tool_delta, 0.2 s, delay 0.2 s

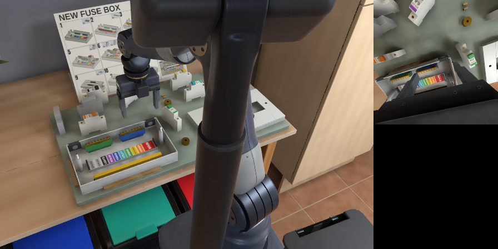R -118 688 772, 0 100 1, 90 0 43, 88. Camera 806, 2 70 72, 100 -3 0

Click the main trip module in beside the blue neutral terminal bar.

R544607487500500508471
